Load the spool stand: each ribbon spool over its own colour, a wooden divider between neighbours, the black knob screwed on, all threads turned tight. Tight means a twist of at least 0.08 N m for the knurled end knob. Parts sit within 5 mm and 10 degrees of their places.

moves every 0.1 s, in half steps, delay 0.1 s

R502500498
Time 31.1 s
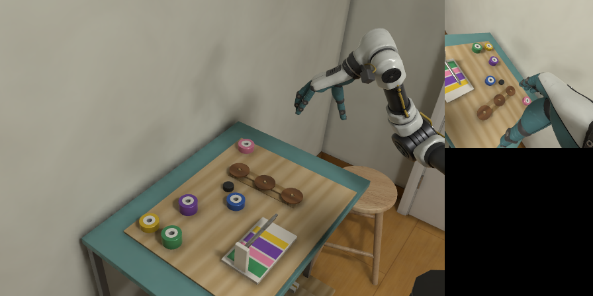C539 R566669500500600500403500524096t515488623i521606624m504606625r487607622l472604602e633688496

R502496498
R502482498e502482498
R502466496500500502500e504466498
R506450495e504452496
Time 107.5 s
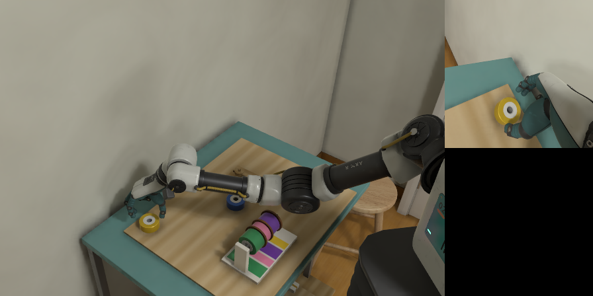C539 R448740474500600500400500509066t515507624i523588626m506587625r490540566l478539560e550698454

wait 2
R504500500
hold
R504498500
hold
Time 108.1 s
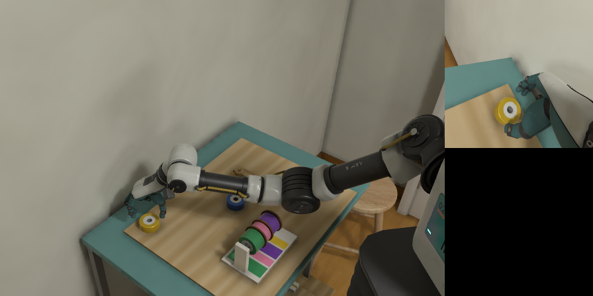C539 R448740474500600500400500509066t515507624i523588626m506587625r490540566l478539560e550698454

hold
R502512498
R504524498
R504534498
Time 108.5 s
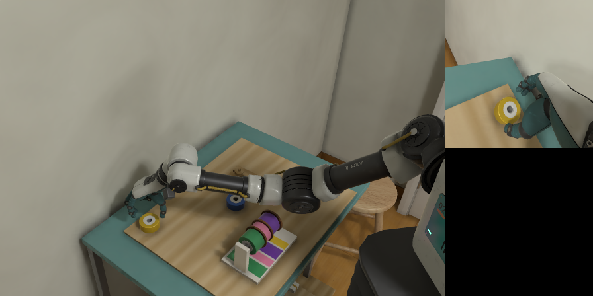C539 R448741474500600500400500509066t515507624i523588626m506587625r490540566l478539560e550698454

R502534500
R502528500
R502520500t500505500i500495500m500495500
R502512498i500490500
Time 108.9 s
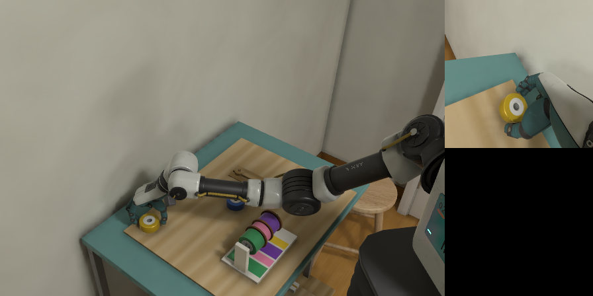C539 R449747474500600500400500509066t515507624i523588626m506587625r490540566l478539560e550698453

R502506498t500505500i500495500m500495500
Rt500504500i500496500m500495500
R502502500t500504500i500497500m500495500
Rt500503500i500498500m500499500r500500499
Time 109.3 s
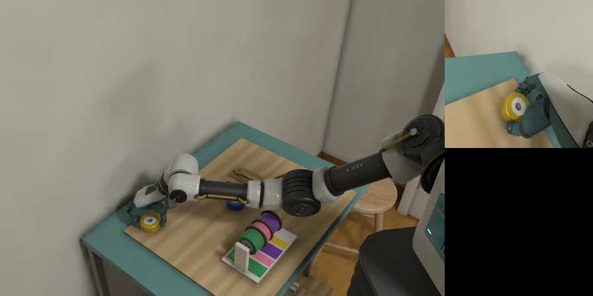C539 R449749474500600500400500509054t515512624i523581626m506581625r490540566l478539560e550699453

Rt500507499i500497499m500499499r500500497l501501498
Rt500512499i500495499m500497499
Rt501510499m500496499r500500497l501501497
Rt501511499i499493499m500493499r500500497
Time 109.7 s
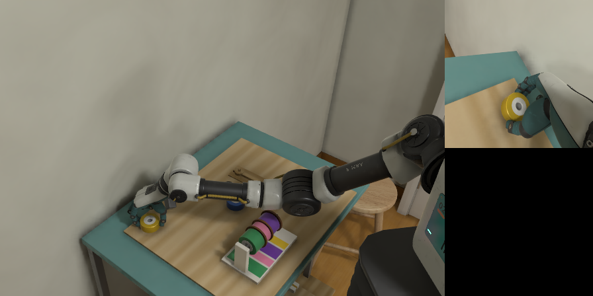C539 R449749474500600500400500509051t515514624i524580625m506580625r490540564l479539558e550699453

R500496498i499492499r500500497l500500498
R500490498t501511499r500500497l500500498
R502476498r500500497l500500498
R504460500
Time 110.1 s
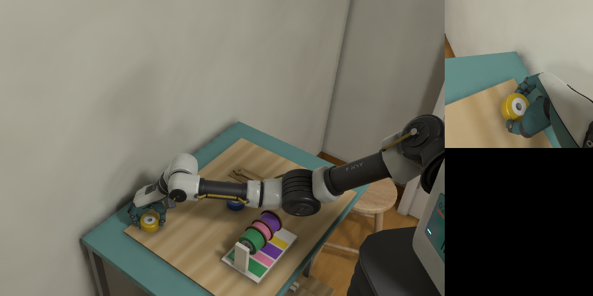C539 R448748474500600500400500509049t515514624i523578625m506578625r490540561l479540555e550698453

R502434500i500495500r500501497l500501498
R500412498t501509499m500497500l500501498
R500392498t500508499i500496500l500501498
R502384498t500506500r500501499
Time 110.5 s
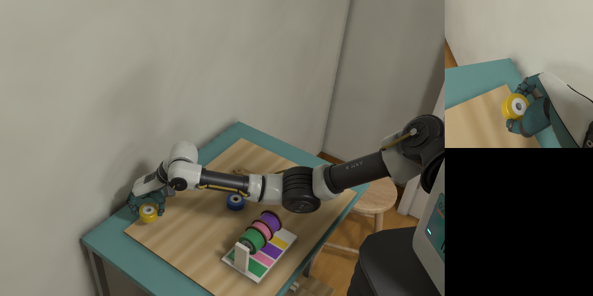C539 R448736474500600500400500509048t515515624i524577625m507578625r490541558l478541553e550698455

R502384498t500505500i500497500m500498500r500502499
R502392498t500504500r500501500
R502414498t500503500i500498500m500499500r500500502l501500501
R502436498t500502500i500499500r500499503l501499502
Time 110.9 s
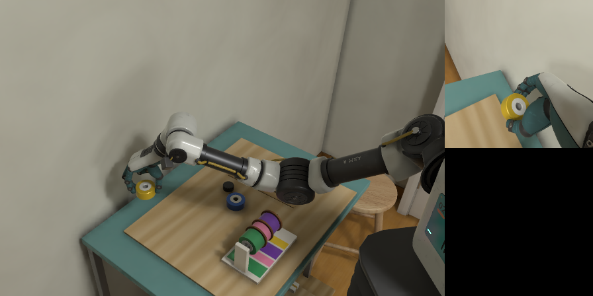C539 R448710474500600500400500509048t515515624i524578626m507578626r490542557l478541552e545691458

R502466498m499500500r500499503l501499503
Rt501503500r500500503l500499503
Rt501504499m500499499
Rt501506499i499497499m500497499r499500500
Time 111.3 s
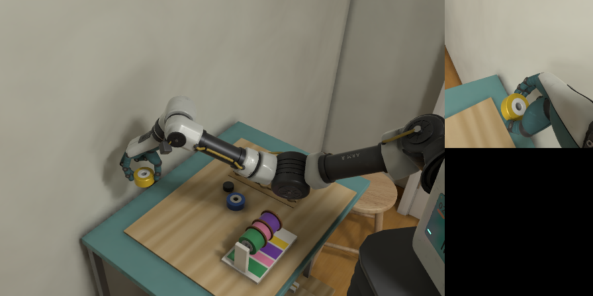C539 R448704474500600500400500509050t515514625i524578626m506579626r490541560l479540555e544689458

Rt500507499i499496499r499500498l500501499
Rt500508499i499495499m500496499r500500497l501501498 B498499498
Rt500509499l501501498 B492496488
Rt500510499i500494500m500495499r500501497l500501498 B481492473
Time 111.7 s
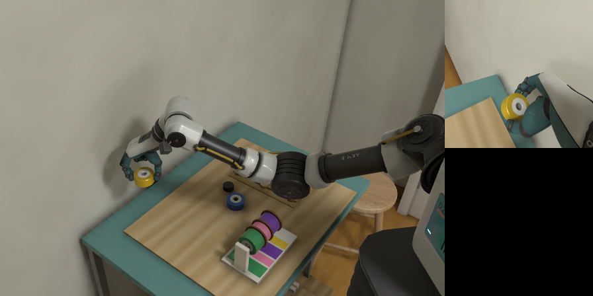C539 R449704475500600500400500509049t515514624i523578625m506579625r490541559l478540554e544689458

R510498503500502500500l500500498 B470487459
Rt500508500i500495500m500496500l500501498 B461484448
Rt501507500m500497500r500501499 B457482441
Rt501505500i500497500m500498500r500501500l501500500 B456482440
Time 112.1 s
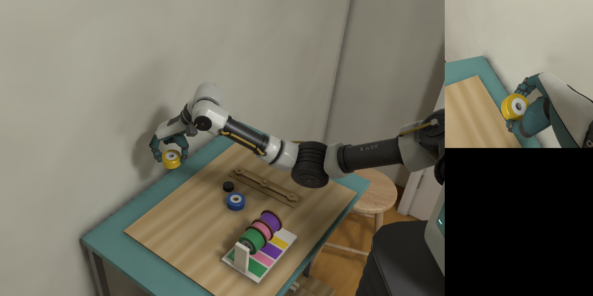C539 R470704498500600500402500521048t515515624i524577626m506578625r490542557l478541552e563689472

Rt500504500i500498500m500499500r500500502l500499502 B460483445
Rt500503500r500499503 B466486452
Rt500502500i500498500m500499500r500499503l500499503 B476490465
R493502495i500499500r500499503l501499503 B487494481
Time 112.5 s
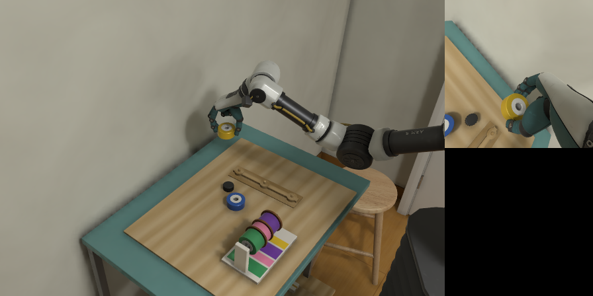C539 R507704531500600500407500536049t515514625i524577626m506578626r490542558l478541553e593689488

Rr500499503
Rt500504499i499498499
Rt500505499
Rt500506499m500498499
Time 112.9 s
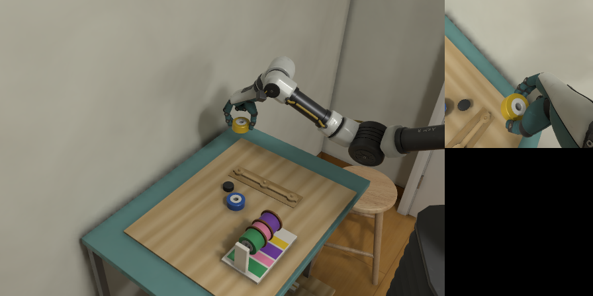C539 R514704536500600500408500539049t515513625i524578626m506578626r490541562l479540556e600689491

Rt500508500i500496500m500497499r500500498l500500499
Rt501509500i500495500m500496499r500500497l500501498
Rt501509499
Rr500501497l500501498
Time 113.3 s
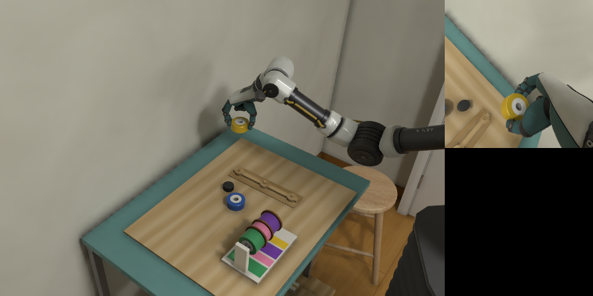C539 R514704536500600500408500539049t515514625i524578625m506578625r490541560l479540555e600689491

Rt500507499m500497499
Rt500505500i500496500
R504502496498502500500t500504500i500497500m500498500r500500501
R511508487486508501500t500504500r500500502l501499501
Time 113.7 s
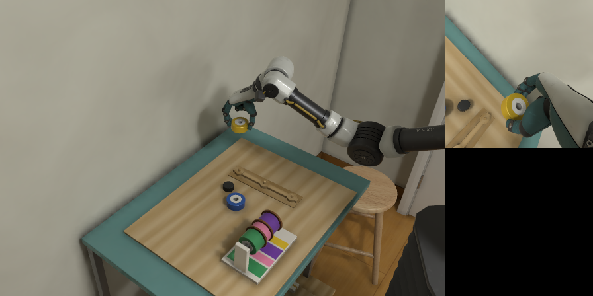C539 R514704536500600500408500539048t515515624i524578626m506578625r490542558l478541553e600689491

R518518476470516503500t500504500m500499500r500500502l501499502
R528530461452528503500i499498500r500500502
R537538448438538500500t500503500r500499502l500500502
R544544437427544494500t500504499
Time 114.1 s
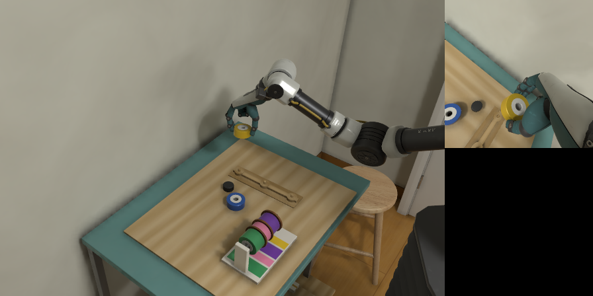C539 R517707531498598480413508549049t515514625i524578626m506578625r490542560l479540554e604691494

R545546433424546488500t500505499i500497499
R547548431424548482500t500506499m500498499
R549546431425548476500m500497499r499501499l500500499
R551546428426550469500t501508500i500496500r499501498l500500498
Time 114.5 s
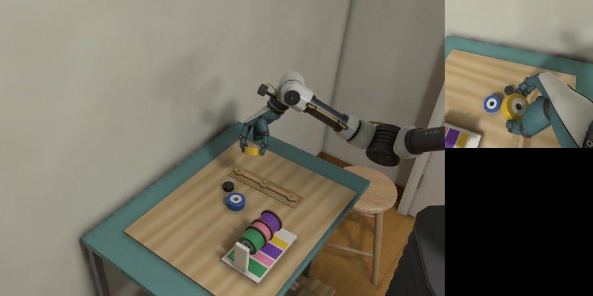C539 R526716516490576436434543561049t515514624i524578625m506579625r490541561l479540556e617696499

R551544428428550465500t501509500i499495500m500496500r500501497
R551544430430548461500t501509499l501501498
R549540433433546457500t500508499r500501498l501501498
R545538433434546451500t500506499i500496499m500497499
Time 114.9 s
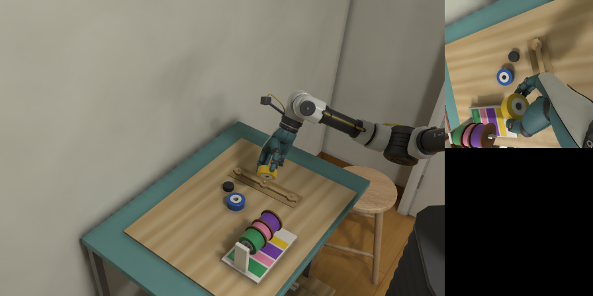C539 R536724500476540411469584546048t515515625i523578626m506578625r490542559l478541554e631699503

R543536433436544448500t500504499i500497499m500498499r499500500l500499500
R541534431438544448500t500503500i500498500r500499502l500499502
R535528432442540450500m500499500r500499503
R521522433451534457500t500506500i500497500m500498500
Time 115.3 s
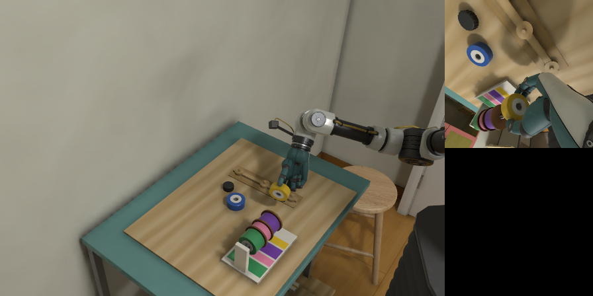C539 R544730487455511411512599506049t515514624i523578625m506578625r490542559l478540553e642701503

R503516437462528468500r500501500
R489510451480518484500r500500499
R483504468
R488502483t500505499
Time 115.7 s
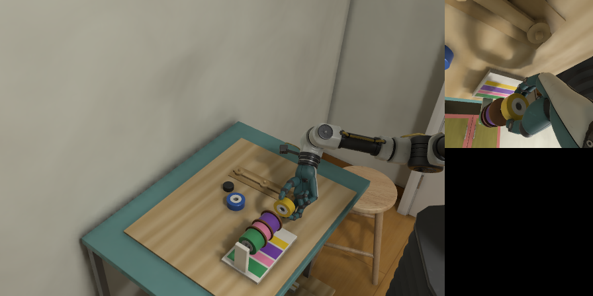C539 R545732475439500421533591475049t515514624i524578626m506579625r490542560l478540554e646705499

hold
R500502498500500500500t500504500
R500502500r500500501
R498502498t500505500
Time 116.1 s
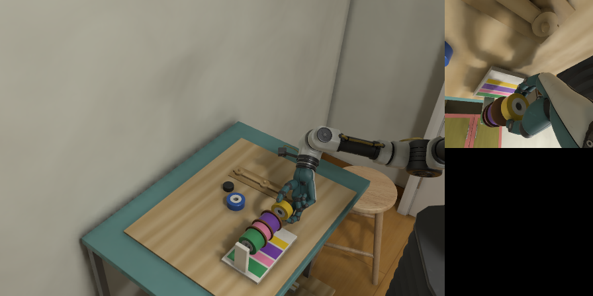C539 R544733473439500421533591475049t515514624i524578626m506578625r490541560l478540554e645706498

R493502493
R489502487502498498500
R486502481
R484502478
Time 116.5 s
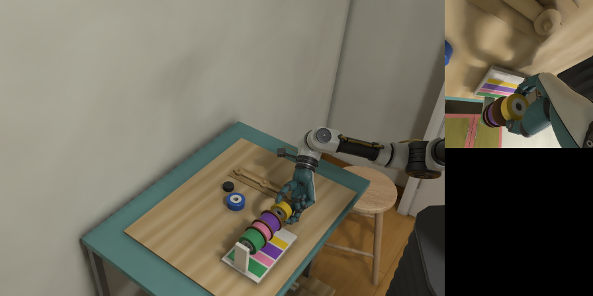C539 R543733472439500421533591475049t515514625i524578626m506578625r490541560l478540554e643707496

R484502478
R482500478
R484502480
R486502479
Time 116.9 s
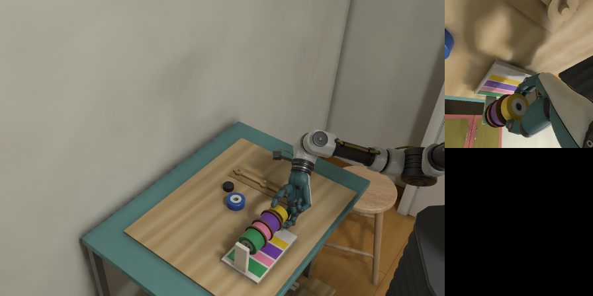C539 R539733467440501420534591475049t515514625i524578626m506578625r490541560l478540554e639711490

R486502481
R488502483
R491502487
R495502488
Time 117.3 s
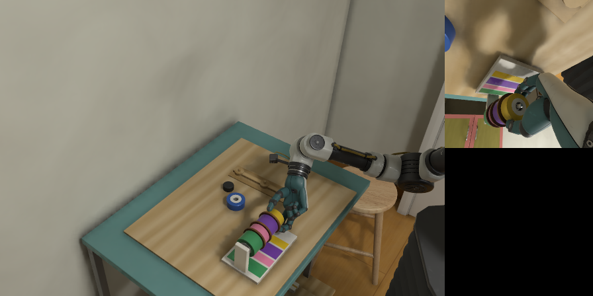C539 R536733464439501420534591475049t515514625i524578626m506578625r490541560l478540554e636712487

R497502494
hold
hold
hold
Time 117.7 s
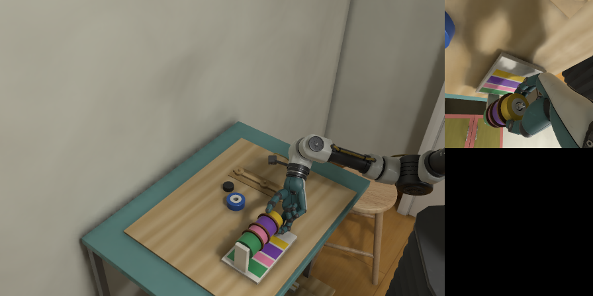C539 R536733463439501420534591475049t515514625i524578626m506578625r490541560l478540554e636712487

hold
R498502498t501506499r500500499
hold
hold
hold
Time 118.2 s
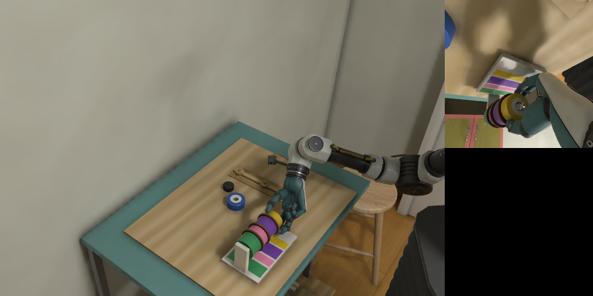C539 R536733463439501420534591475049t516514624i524578626m506578625r490541560l478540554e636713486

hold
hold
hold
hold
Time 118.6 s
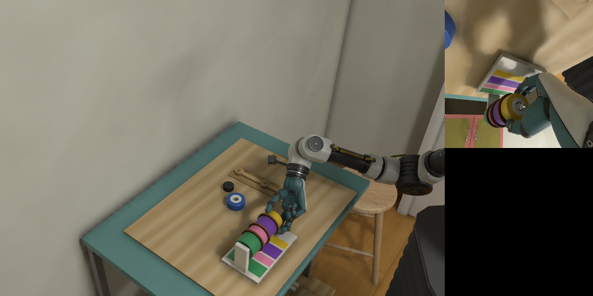C539 R536733463439501420534591475049t516514624i524578626m506578625r490541560l478540554e636713486

Rt500502500i500498500m500499500
Rt500499500i500499500m500499500
Rt500498500i500502500m500502500
Rt500496500i500505500m500505500
Rt500492500i500510500m500509500r500500502l500500501
Rt500494500r500499503l500499502
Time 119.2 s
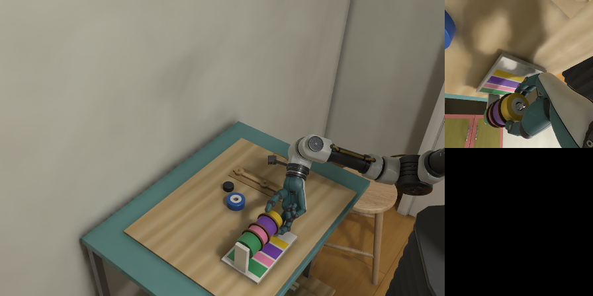C539 R536733463439501420534591475056t515511624i524581626m506582625r490541560l478540554e636713486

Ri500504500m500504500r500499505l500499504
Rr500499503l501499503
Rr500500502
Rr500500502l500500501
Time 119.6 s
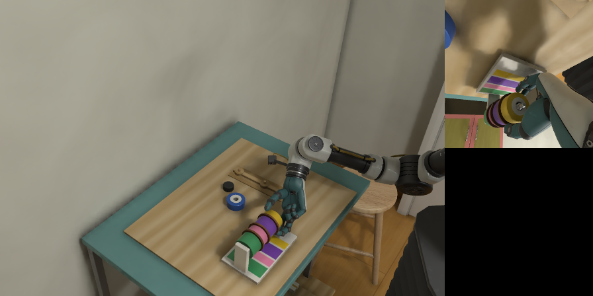C539 R536733463439501420534591475067t515506624i524587626m506587626r490540565l479539558e636713486

R500502500l500500501
hold
R507502505
R514500517
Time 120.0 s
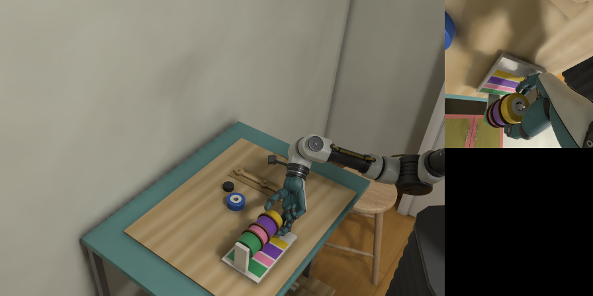C539 R536733463439501420534591475067t515506624i524587626m506587626r490540566l479539559e636712487

R521500528502498500500
R524496536506494499500
R513492543519488510500
R491488553537478528500
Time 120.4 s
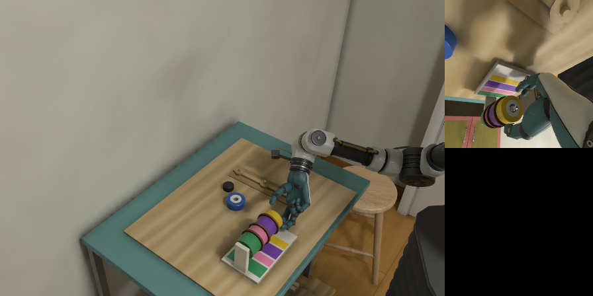C539 R540732471443504418532593482067t515506624i524587626m506588626r490540566l479539559e639709494

R470490557551468543500
R456492561560464552500
R450496558566462553500
R448498556570462551500
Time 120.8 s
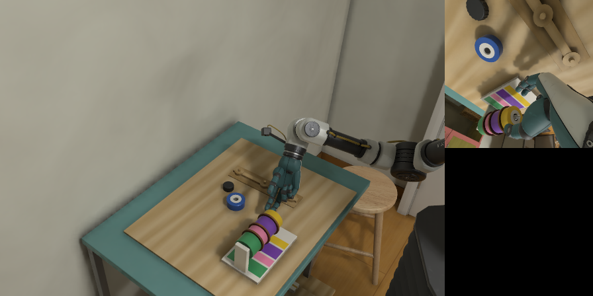C539 R534731482458519411503598519067t515506624i524587626m506588626r490540566l479539559e633707494

R446498556571460545500t500512500i500490500m500488500
R444498556573460541500
R443498554576458536500t500501500i500499500m500500499
R445500550580456530500t500505499i500499499m500498499r500500499
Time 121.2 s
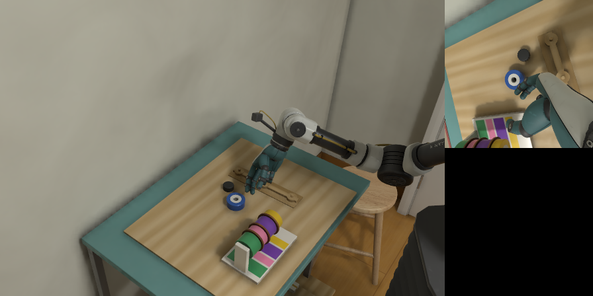C539 R522731496474556422459567562049t515515624i524580626m506578625r490540566l479539559e620706488

R445498548581454522500t500503500i500496500m500497500r499500500
R446498544580454514500t500503500i500497500m500497500
R450500541581452508500t500506500i499495500m500496500r500500498l500501498
R456506539580452500500t500501500i500498500m500499500r501500500l501500500
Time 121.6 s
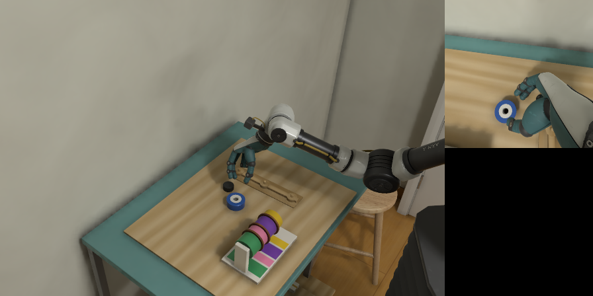C539 R513732506485586451433528569044t515517624i524577626m506577625r490540566l478539559e610705481

R463516532574456494500t500506499i500496499m500497499r500500499l501500499
R472528521561466490500t500498500i500501500m500501500r500500501l500500501
R483536510543478489500i500501500l500500501
R492538501521490494500
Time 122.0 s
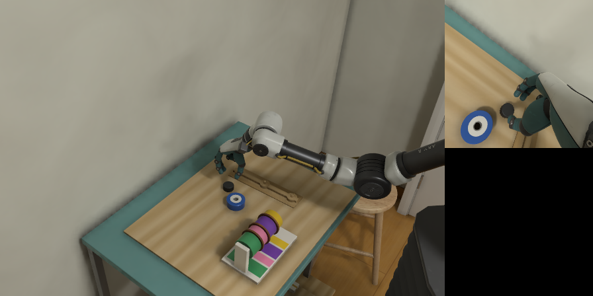C539 R506737515499600496415501553041t515520624i524575625m506575625r490540566l479539559e600702472

R498528498
R502516498
R502504498
hold
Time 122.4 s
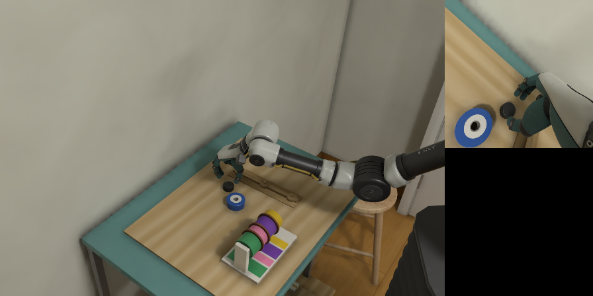C539 R506741515500600499414501552042t515518624i524575625m506576625r490540566l479539559e600702471

hold
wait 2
R502498498
hold
hold
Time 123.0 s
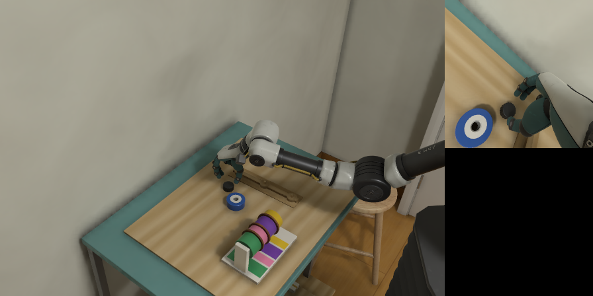C539 R506741515500600499414500552042t515518624i524575625m506576625r490540566l479539559e600702471

hold
R502512498
R504522498502500500500
R504532498
R502536498
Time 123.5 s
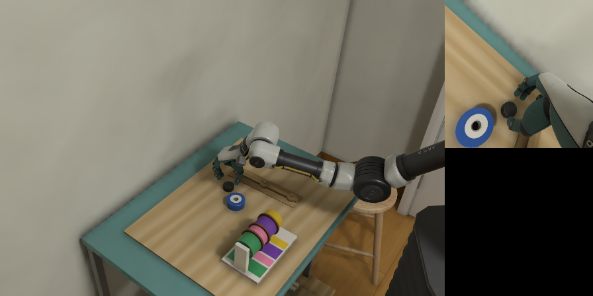C539 R506744515500600500414500552042t515518624i524575625m506576625r490540566l479539559e600703470

R502532498
R502522498t500504500i500495500m500495500
R502512498
Rt500504500i500495500m500495500
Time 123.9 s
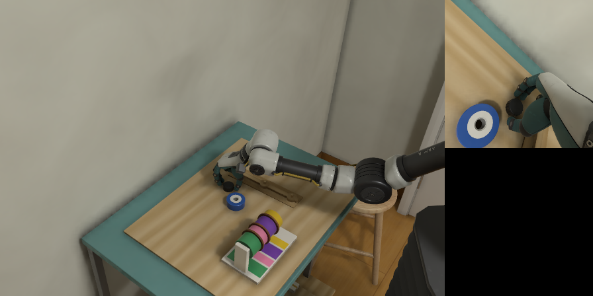C539 R506749515500600500414500552040t515519624i524574625m506575625r490540566l479539559e600703470

R500502498t500503500i500495500m500495500
Rt499503500i500496500m500496500
Rt499503500m500497500
R502500498t500499500m499500500
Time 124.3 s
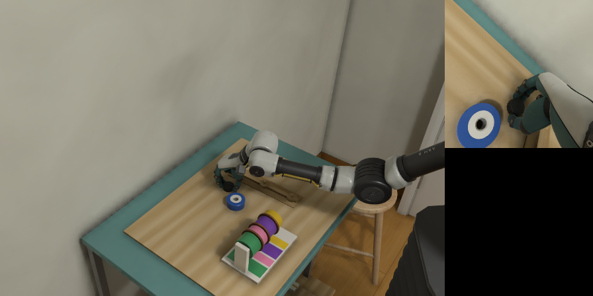C539 R506750515500600500414500552030t515523624i524568625m506568625r490540566l479539559e600703469

Rt501505499i500497499m500498499r500500499l500500499
Rt502511498i499495499m500495498r500500497l500500497
Rt501514497i499494498m500494498l501500497
R502496498t501512497r500500497
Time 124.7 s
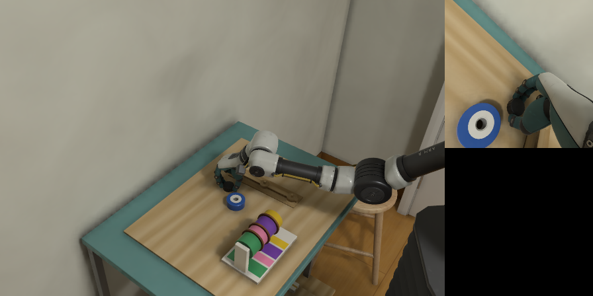C539 R506750515500600500414500552027t515525624i524566625m506567625r490540565l478539558e600703469

R502490498t501513497i499493498m500493498r500500497l501501498
R502476498500500502500t501508498i499495499m500495499l501501498
R504466498499500506500r500500497l500500498
R510460495490506515500l500500498
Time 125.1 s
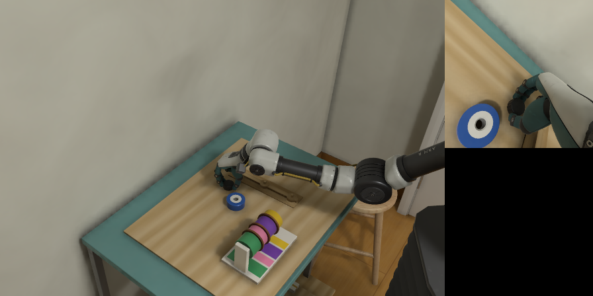C539 R506748515500600500414500552026t515525624i524566625m506567625r490540561l479540555e601703470

R519464490480512522500r500501497l500500498
R534470478463518532500
R549482465448524540500t501510498i500495499r500501498l500501498
R560490456438526539500t501511498m500495498
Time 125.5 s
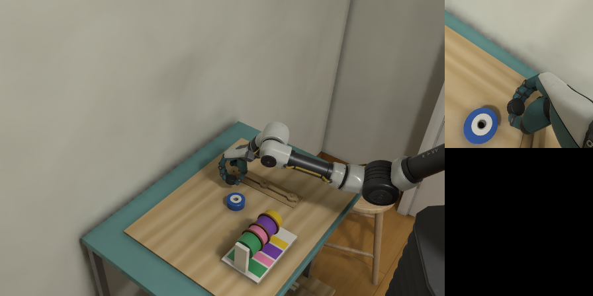C539 R509740512484598487419495559026t515525624i523566625m506567625r490541558l479540553e610708473

R565494451431526533500t501513497i499494499m500494498r499501499
R569492447428524528500l500501499
R573492444426522522500r500501499
R576492440423518516500r500502499
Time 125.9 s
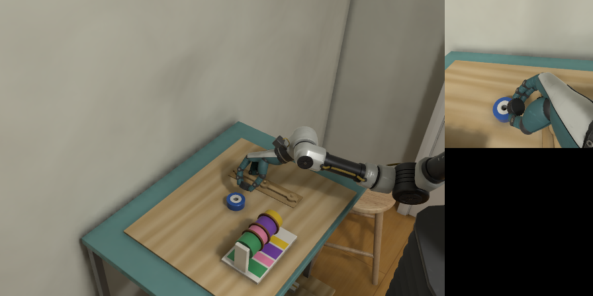C539 R521737502457576451432507573026t515525624i524566625m506566625r490542557l478541551e635715481

R580494437421516512500
R581496433416516507500
R581498427414516501500
R559502429421512498500
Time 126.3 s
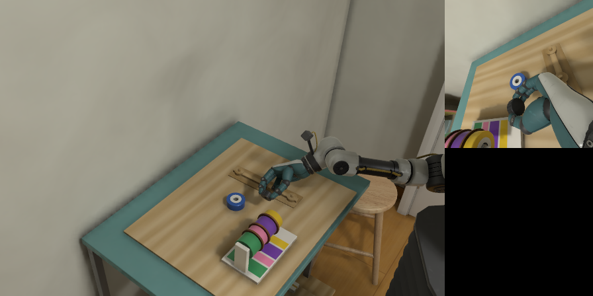C539 R537734488443536426439541567026t515525624i523566625m506567625r490543556l478542551e660712489

R531506434436506501500
R503506449460502502500
R487504467
R486504483498500500500
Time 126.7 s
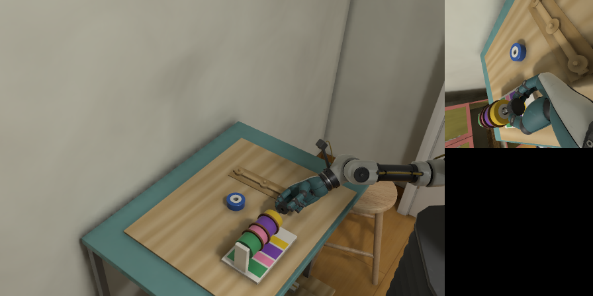C539 R545732474438501421442568546026t515525624i523566625m506567625r490543556l478542551e670711488

hold
hold
hold
hold
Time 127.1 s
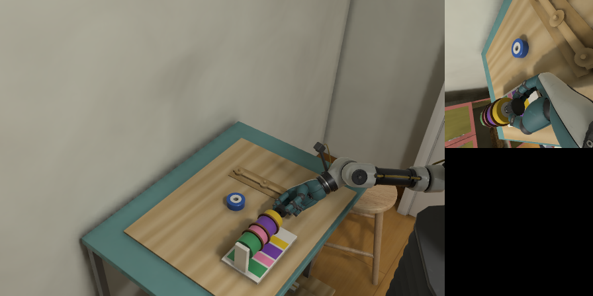C539 R544733473438500421442568545026t515525624i523566625m506567625r490543556l478542551e668713485

R498502498
R496504498
hold
hold
